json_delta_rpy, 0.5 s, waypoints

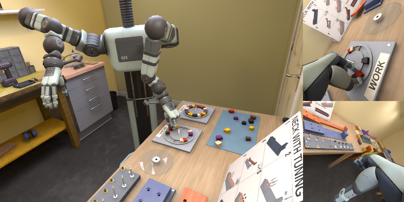R 518 -234 272, 0 0 -100, 100 0 0, 81, tips 13 -10 103, 18 89 104, 3 90 105, -11 90 102. L 393 175 25, 0 0 -100, -82 -58 0, 7, tips 13 -25 104, 13 -52 105, 5 -38 52, -8 -35 47. Base. Camera 1124 117 526, -90 -3 -43, 1 100 -9

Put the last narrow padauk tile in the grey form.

{"right": {"position": {"x": 0.1, "y": 0.3, "z": 0.0}, "rotation": {"roll": -0.1, "pitch": 0.0, "yaw": 0.0}}, "left": {"position": {"x": -0.1, "y": 0.5, "z": -0.3}, "grip": 0.17, "thumb": {"thumb_x": -0.2, "thumb_y": 5.5, "thumb_z": 0.2}, "index": {"index_x": 0.0, "index_y": -5.8, "index_z": 0.0}, "middle": {"middle_x": 0.0, "middle_y": 0.5, "middle_z": 0.7}, "ring": {"ring_x": 0.0, "ring_y": 0.3, "ring_z": 0.2}}}
